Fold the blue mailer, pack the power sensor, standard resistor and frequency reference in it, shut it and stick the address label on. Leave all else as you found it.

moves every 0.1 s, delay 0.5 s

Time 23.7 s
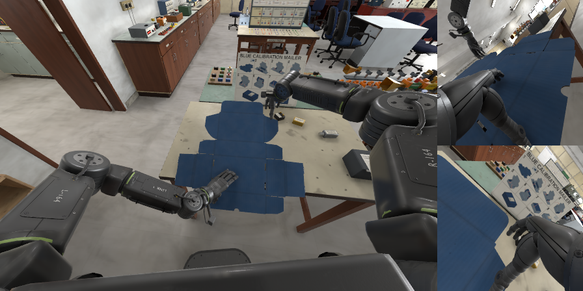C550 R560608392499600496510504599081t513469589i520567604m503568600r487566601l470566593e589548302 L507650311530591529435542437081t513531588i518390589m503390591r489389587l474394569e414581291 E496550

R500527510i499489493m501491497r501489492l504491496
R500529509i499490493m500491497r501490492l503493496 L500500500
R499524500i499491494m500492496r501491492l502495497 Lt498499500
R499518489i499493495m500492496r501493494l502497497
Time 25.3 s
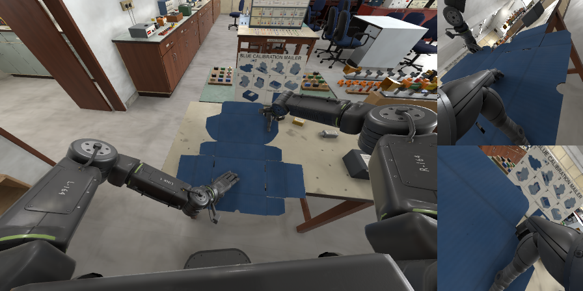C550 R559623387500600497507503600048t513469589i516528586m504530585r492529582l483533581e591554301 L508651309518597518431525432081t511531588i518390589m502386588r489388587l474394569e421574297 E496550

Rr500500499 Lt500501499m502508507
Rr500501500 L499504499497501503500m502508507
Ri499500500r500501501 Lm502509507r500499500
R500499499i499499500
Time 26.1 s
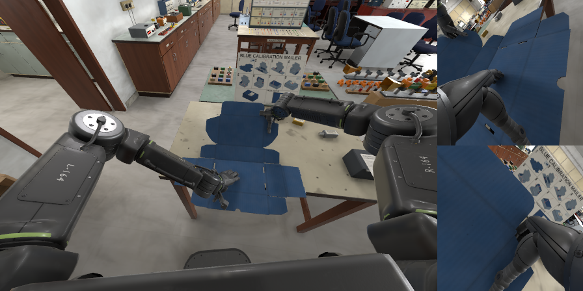C550 R559623385500600498504502600048t513469589i517528586m504530585r492528581l483531577e593554300 L507647309497600497429495429081t512531589i518390590m503387589r490390588l474394569e430560303 E496550

R500492492501499500500i501498497
R500479479501497500500i501499496 Lm502511506
R500467466503493500500i502500497
R498462458506489500500i502500497 Lm502511506
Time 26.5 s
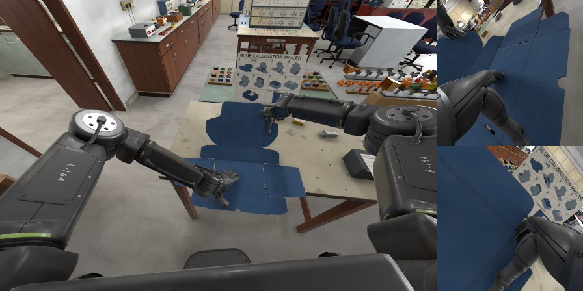C550 R559623385500600498504502600048t513469589i515528587m504530585r492529582l483531576e593554300 L507647309496600497429495430081t512531589i517390590m503388590r490389588l474394569e430560303 E496550

R495464454508485501500e538486464
R493468451508482501500i500498499e536488461
R492473448506479501500i498497501
R492478446505478502500i498496500 Lm502511506
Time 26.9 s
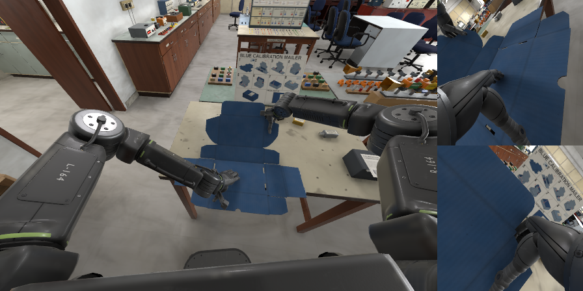C550 R559621383500600499503501600048t513469589i516527586m504530585r492529582l484531575e596552298 L507647309497600497429495430081t512531589i517390590m503388590r490389588l474394569e430560303 E496550

R492484444505478502500i498496500
R492490443505479502500i498497499
R492496442504479502500
R491502442502479502500i500500498
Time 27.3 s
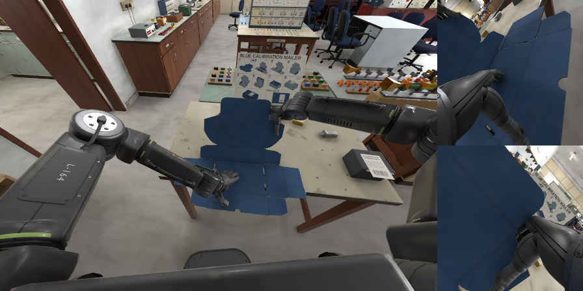C550 R558609368499600507488493599048t513469589i518529585m504530585r492529582l484531575e608547286 L507647310496600497429495430081t512531589i517390590m503389590r490389588l474394569e430560303 E496550

R491507444501480502500i501503499e515508462
R492512446500481501500i502506501e512507465 Lm501512507
R493515451500483500500i502506501
R493517458499484500500
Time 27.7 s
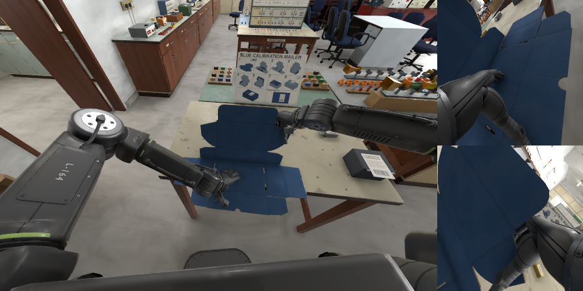C550 R555602350495599513464486592047t513469589i516526587m504530585r492529582l484531575e619547271 L507646310496600497429495430081t512531589i517390590m504389590r490389588l474394569e430559303 E496550

R496510480499492500500i501500500
R500494513499505500500i500496499 Lm502512507
R504483543499516500500i499494499
R507480560499521500500i499494498
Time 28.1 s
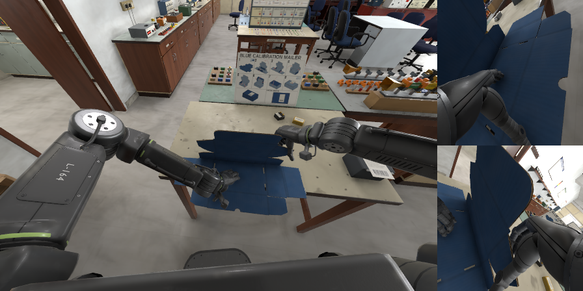C550 R552605331490598514444482581048t513469589i516529586m504530585r492529582l484531575e625551257 L507647310496600497429495430081t512531589i517390590m504389590r490389588l474394569e430560303 E496550

R508486566499523499500i498494498e483485546 L498506498m502513507
R508492567498524498500i498495498
R511500565496524498500i498498499
R516508563495525498500i499502500
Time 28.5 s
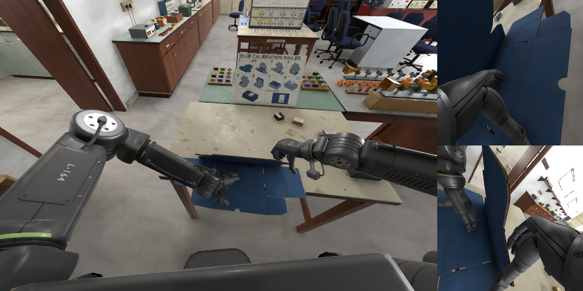C550 R551608323489599513435483574049t513469589i518531587m504530585r492529582l484531575e626553253 L507647310496600497429495430081t512531589i517390590m503389590r490389588l474394569e430560304 E496550

R524514558495524498500i501506502
R534519551495522497500i502506502 Lm501513507
R544521542495519498500i502506501
R553522533495516498500e490505513
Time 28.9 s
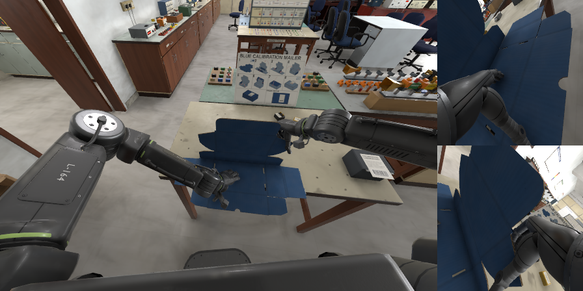C550 R554603344493599513456485589046t513469589i516524585m504530585r492529582l484531575e621548267 L507647310496600497429495430081t512531589i517390590m504389590r490389588l474394569e430560303 E496550

R548518523496512499500i500499500e493504509
R531510513i500497500
hold
hold
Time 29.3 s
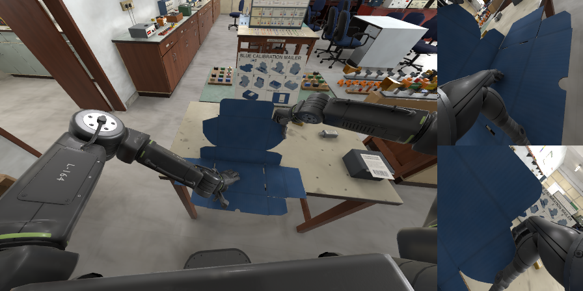C550 R562607364497600507482493598048t513469589i516528586m504530585r492529582l484531575e613547281 L507647310497600497429495430081t512531589i517390590m504389591r490389588l474394569e430560303 E496550

hold
hold
hold
hold
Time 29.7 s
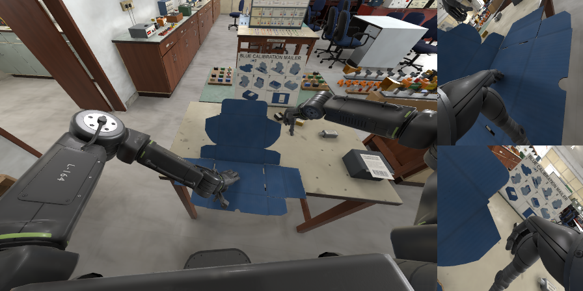C550 R577614373499600501496499600049t513469589i517530587m504530585r492529582l484531575e610549284 L507647310496600497429495430081t512531589i517390590m503389591r490389588l474394569e430560303 E496550

R499500500
hold
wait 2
R504503490500491500500t500510509i501516514m500513511r499513512l498510511
R509506481500481500500t500520514i501555519m499550521r496557521l493546515
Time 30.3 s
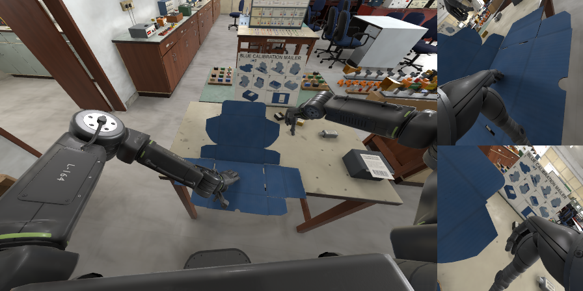C550 R578614374499600502497498600048t513469589i517528586m504530585r492529582l484531575e610549285 L507647310496600497429495430081t512531589i517390590m503389591r490389588l474394569e430560303 E496550

R514509475500473500500t501513509i501564511m499564514r497560516l492558507
R515510474500471500500t500504502i500552499r499549504l495552494
R514510475500471500500t500498499m500527496r501522495l500524491
R513510476500471500500m500510497r501512495l501509495
R512510477500470500500l501504497
R511510478500470500500r500505498
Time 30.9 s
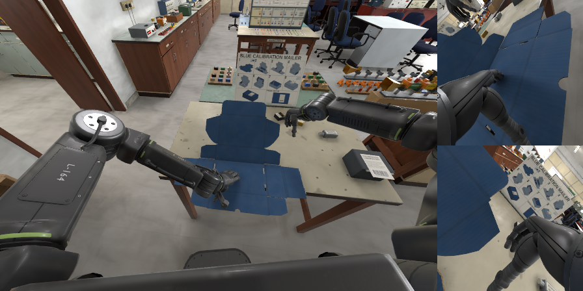C550 R580615371499600501488499599055t513476597i518545601m504544597r491543596l481542587e612549282 L508647310497600497429495430081t512531589i517390590m504389591r490389588l474394569e430560303 E496550

R511510479500470500500
R509510480499470500500
R508511481499470499500
R507510483500472499500
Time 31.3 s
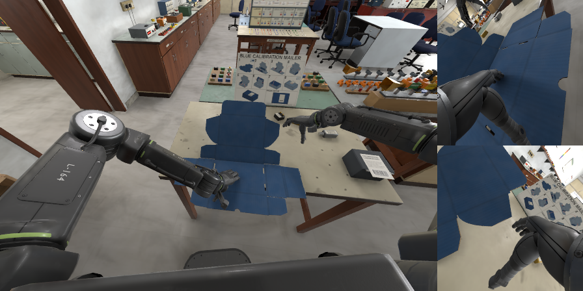C550 R584619363499600501455499590081t513481599i518596600m504596601r490593599l476592583e617553275 L507647310496600497429495430081t512531589i517390590m503389591r490389588l474394569e430560303 E496550

R504507488500480500500
hold
hold
hold
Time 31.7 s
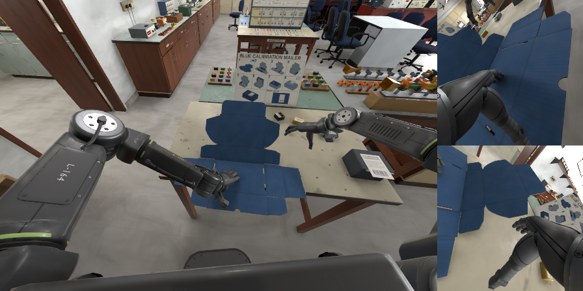C550 R589623356499600500427499568081t513481599i518597600m504598601r490598597l477595581e618556272 L507647310496600497429495430081t512531589i517390590m503389591r490389588l474394569e430560303 E496550

hold
R494509499e497499506
R489519498500499499500e495502509 Lm502513507
R485526498e494508509
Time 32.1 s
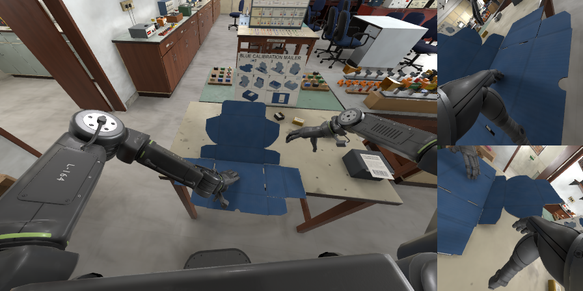C550 R591626351499600500412499547081t513481599i518597600m504598601r490598597l477595581e618559273 L507647310496600497429495430081t512531589i517390590m503389591r490389588l474394569e430560303 E496550

R484528499e493511509
R483529499500499500500
R484526498500498500500
R488515492500494500500
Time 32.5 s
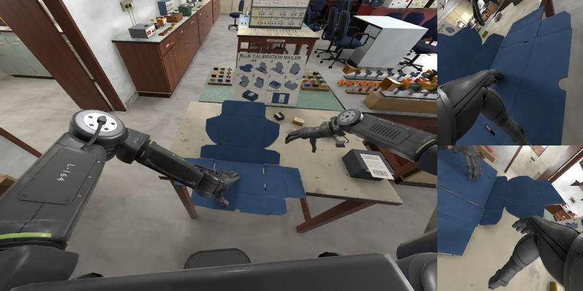C550 R590628351499600499412500547081t513481599i518597600m504598601r490598597l477595581e618559273 L507647310496600497429495430081t512531589i517390590m503389591r490389588l474394569e430560303 E496550

R493502485500489500500
R493497476501487500500
R491498469500487500500 Lm501514507
R487497465500489500500
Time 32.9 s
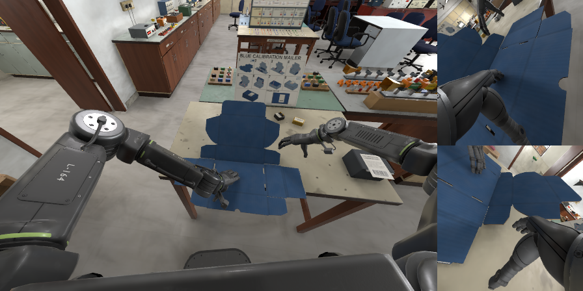C550 R584637351500600499411500546081t513481599i518597600m504598601r490598597l477595581e615561276 L507647310496600497429495430081t512531589i517390590m504389591r490389588l474394569e430560303 E496550

R483493464500491500500 Lm501511507
R477486467500498500500i503501499
R471482470499505500500
R464482478499512500500
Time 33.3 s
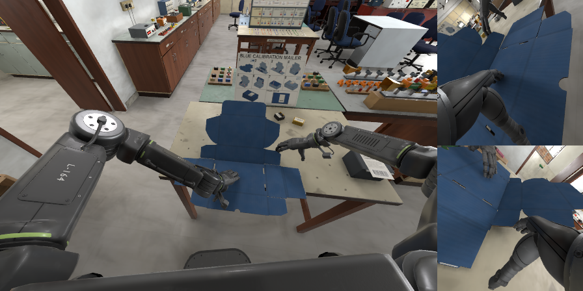C550 R582639346500600500406500535081t513481599i514597599m503598601r490598597l477595581e616563276 L507647310497600497429495430081t512531589i517390590m504391591r490389588l474394569e430560303 E496550

R459485486499516500500i502501500e503490496 Lm501510506
R457491496500519500500
R458497504500521501500i500500501
R462504509500522501500
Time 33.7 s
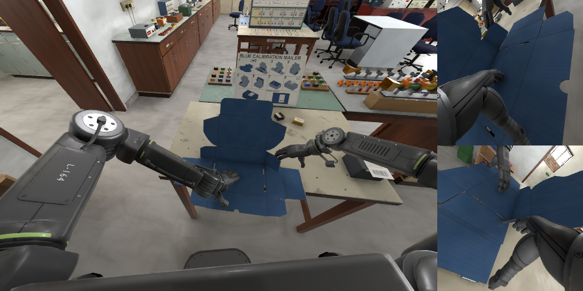C550 R576637334500600500404500528081t513481599i517597600m503598601r490598597l477595581e620561269 L507647310497600497429496430081t512531589i517390590m504391591r490389588l474394569e430560303 E496550

R467509510500522501500i498499500 Lm501509506
R473511509500522500500
R478512507501521500500
R485509505501515501500
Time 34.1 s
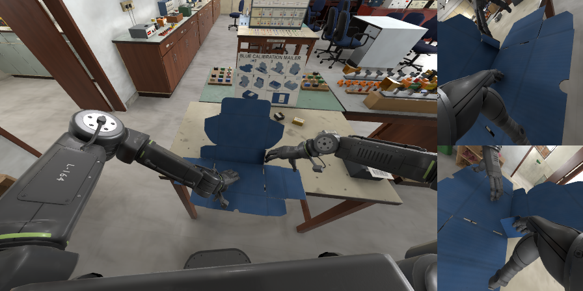C550 R562632330501600499411501546081t513481599i519598599m503597601r490598597l477595581e622557266 L507647310497600497429496430081t512531589i517390590m503391591r490389588l474394569e430560304 E496550

hold
Lm500508505
R500500500
Rm500502500
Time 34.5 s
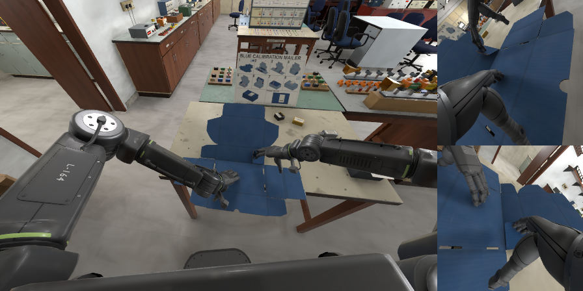C550 R552635333500600499426501568081t513481599i518596600m503597601r490598598l477595581e618558273 L507647310497600497429496430081t512531589i517390590m504390591r490389588l474394569e430560304 E496550

hold
hold
hold
R500500500 Lm501507505
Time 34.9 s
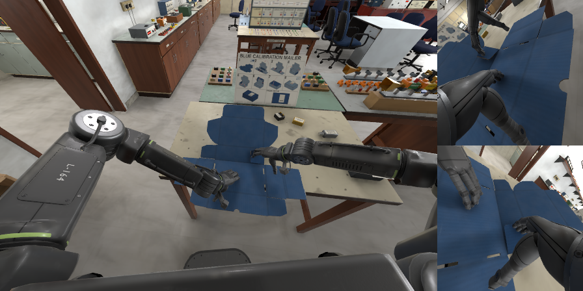C550 R549637335499600500433500575081t513481599i518597600m503597601r490598598l477595581e617560275 L507647310497600497429496430081t512531589i517390590m503390591r490389588l474394569e430560304 E496550

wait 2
R490498498 L485488496t500495505i500507506m500508506r500507505l502505506
R480495496 L473470495t500490509i500513510m500512509r500512509l502509510
R472494492 L463458501498502502500t500489509i500510507m499512508r499512509l502510510
R470494489500501499500 L458458510499505501500t500491506i500508505m500505504r499505504l501504504
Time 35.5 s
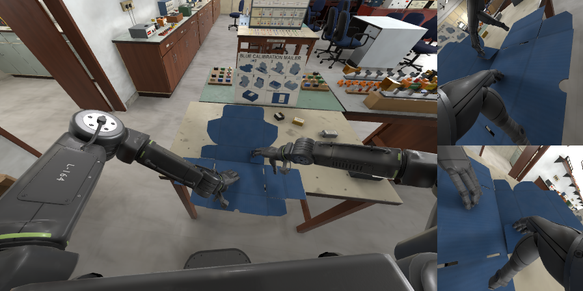C550 R549637335499600500433500575081t513481599i518597600m504598601r490598598l477595581e617560275 L507647310497600497429496430081t512531589i517390590m503390591r490389588l474394569e430560304 E496550

R474497484499502499500m500500499 L456466522500509500500t500497502i500505502m500500499r500504502l500503503e461459482
R479501480498504498500m500499500 L455473533500511499500t500495501i500509504m500502500r500502501l500501501e461468479
R483505476497505498500 L455478541500512499500t500504497i501500500m500501501e466473479
R485506475497506498500 L455479544500512499500t500500499e477471482
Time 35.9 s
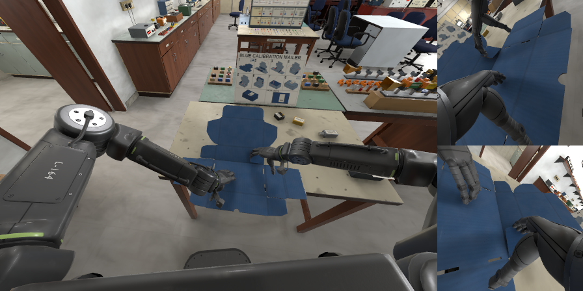C550 R545636334499600499433500575081t513481599i518597600m503598601r490598598l477595581e616561275 L502641309495600495429493430081t512526595i517398597m504399598r490396594l476400576e426556302 E496550

R487506474497506498500 L456480543501512498500t500494502i500501500m500501500e489469486
R487506475497506498500 L459481542502510498500t501480507i499510504m500505501e486484487
R488506477498505498500 L463484544503510498500t500500501i500499500m500499500e474517486
R489508479498504498500 L465489547502510498500t500497501i500501500m500501501e470545488
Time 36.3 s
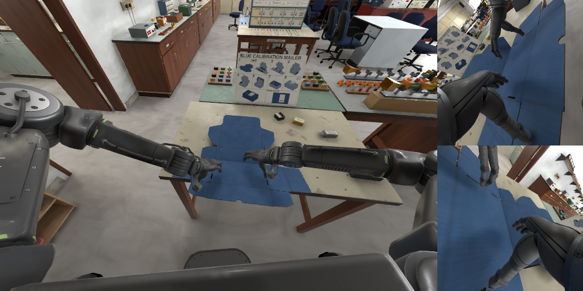C550 R537636328501600498436502577081t513481599i517597600m503598600r490598598l477595581e614563278 L487630317495600496422493438081t512518599i517406601m503402599r490402597l476405580e413542297 E496550

R491510484498503498500 L467497550501511498500t500510497i500493497m500497500
R494513489 L472506554501510498500
R498515495 L479514557502509498500t500506498
R500517498 L487520560502508498500
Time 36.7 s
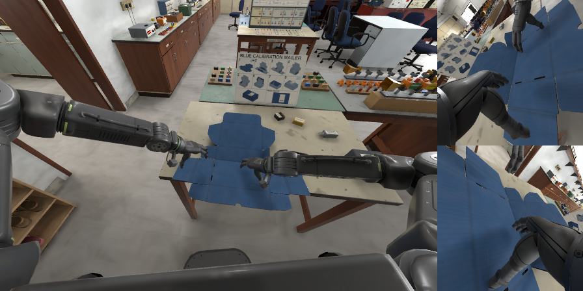C550 R533638320503600494442506581081t513481599i517597600m503598601r490598598l477595581e612566279 L473624332496600497414495449081t513510602i517410602m503405601r489402598l477406581e406533291 E496550

R500514499 L492519549502506498500
L497513528
hold
L501502502501501500500
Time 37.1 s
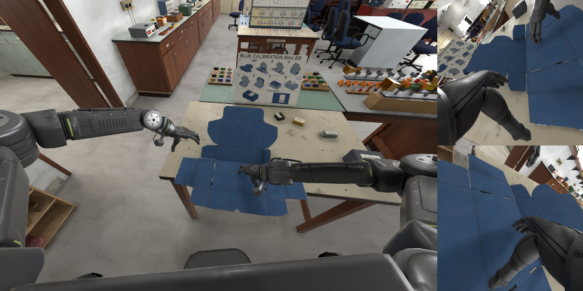C550 R531642315505600492445509583081t513481599i517597600m503598601r490598598l477595581e611570281 L463623351498600499409498459081t513517600i517404600m503403601r489402598l477406581e399548289 E496550

hold
Rm501500502
L500500500
L501501499
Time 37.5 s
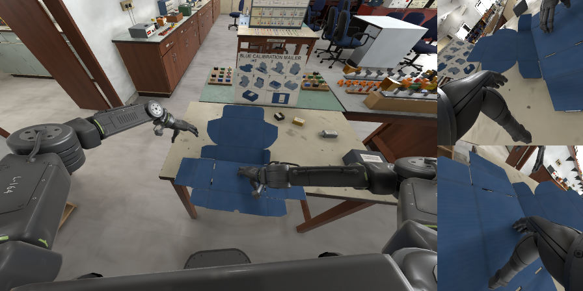C550 R530645315504600494444507583081t513481599i517597600m503598599r490598598l477595581e610572281 L459629366501600500406501465081t513519599i517403600m503402601r489402598l476406581e409562295 E496550

Rm501501502 L506509498
L512517497500501500500e510507504
Rm501501502e497498505 L516524497500502500500e515511505
L517526497
L517527497500502500500
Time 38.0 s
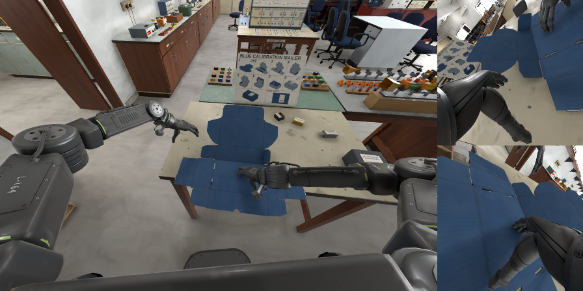C550 R530645315504600494444507583081t513481599i517597600m503597600r490598598l477595581e610572281 L459629366501600500406501465081t513519599i517403600m503402601r489402598l476406581e410563296 E496550

L516524496500503500500
L510513491500508500500
L502500486500513500500
L498492480501517500500
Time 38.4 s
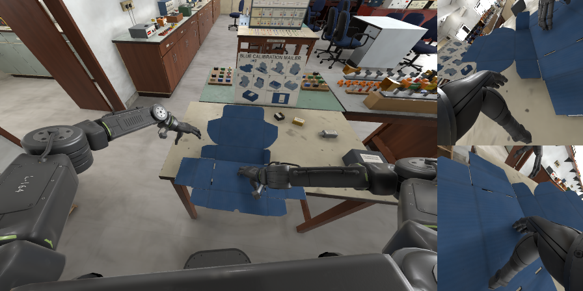C550 R530645315504600495445506583081t513481599i517597600m503597600r490598598l477595581e610572281 L462633366501600500406501466081t513519599i517403600m503402601r489402598l476406581e413565297 E496550

L498492475500518500500
L501495468500516500500
Rm501502501 L505496462499514501500i506501501e481491492
R501506499m501505500 L512493458499509501500i508501501e480484493
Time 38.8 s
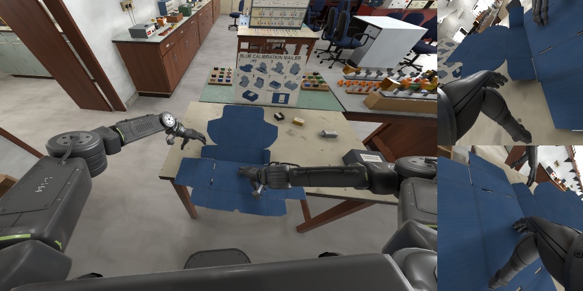C550 R530645315503600495445506583081t513481599i517597600m503597601r490598598l477595581e610572281 L468642364501600500404500471081t513519599i517403600m503402601r489402598l476406581e417570298 E496550

Rm501508500 L517486459500502501500i506501501
L526481466500492501500i504500501
Rm500507500 L533482474500485500500i503500500
Rm500507500 L541487484499481499500
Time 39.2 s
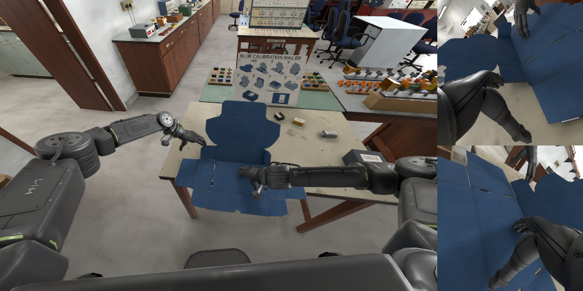C550 R530645315503600495445506583081t513481599i517597600m504594601r490598598l477595581e610572281 L468639357501600501401501488081t513519599i511402599m502402601r489402598l476406581e413569296 E496550

L544494493499479499500i499499499e527469518
L543503500499478499500i497499499m501498499e540468521
L537509504500476500500e548468521
Rm500503500 L530514503500476500500e543479516
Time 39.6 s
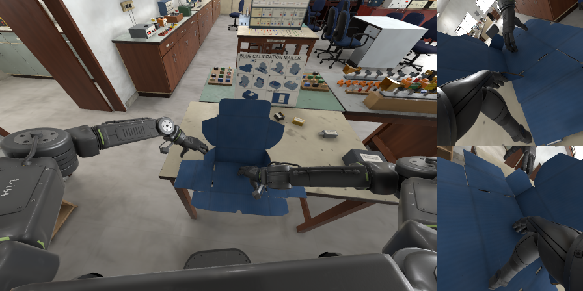C550 R530644315503600495444506583081t513481599i517597600m504596601r490598598l477595581e610572281 L473635344500600501400500492081t513519599i519404600m503402601r489402598l476406581e405562293 E496550

Rm500501500 L524514501500478499500e527502510
Rm500499500 L515510500500484499500m500498499e511510504
Rm500498501 L507505501e502510501
Rm500497502 Lm500499500e500504500
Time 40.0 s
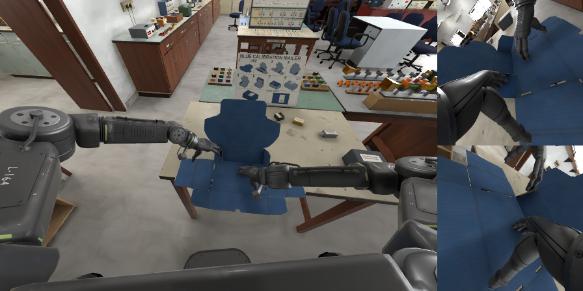C550 R530645315503600495445506583081t513481599i517597600m504600601r490598598l477595581e610572282 L487633341500600500405500468081t513519599i519403600m503403601r489403598l476406581e413551298 E496550

Rm500496502
Rm500496502 Lm499500500
Rm500495502
R500494499t500509504i500496503m500491505r500494503l500490507 L500491498t500494503i500504503m500506503r500505503l500510506e497497499
